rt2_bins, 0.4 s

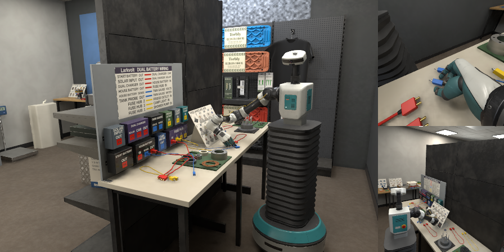R 330 -319 864, -53 35 -77, 55 84 0, 15, tips 15 26 124, 15 68 125, 6 44 74, -10 40 66, -21 39 60. Base. Camera 2052 747 1453, -74 -64 -21, -65 76 -2

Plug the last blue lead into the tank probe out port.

0 128 129 129 124 127 126 232 128 131 128 128 125 128 128 128 128 128 128 128 128 128 128 128 128 128
